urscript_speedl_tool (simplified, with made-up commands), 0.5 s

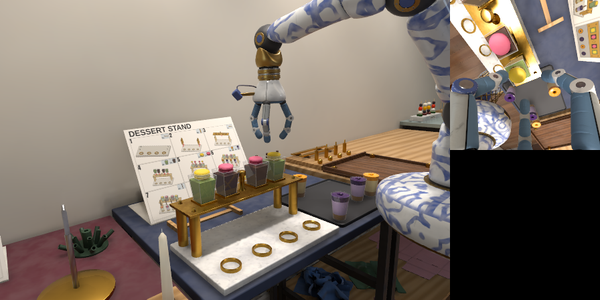R 118 149 834, 0 100 0, 31 0 95, 57, tips 0 -37 147, 32 18 146, -32 18 147. Base. Camera 399, -1 22 98, 100 4 0

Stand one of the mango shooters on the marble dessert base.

speedl(in_tool([-0.075, 0.189, 0.042, 0.00, 0.01, -0.67]), a=5)
rq_move(145)
set_thumb([0.000, 0.000, 0.000])
set_index([0.000, 0.000, 0.000])
set_middle([0.000, 0.000, 0.000])
set_base([0.000, 0.001, 0.000])
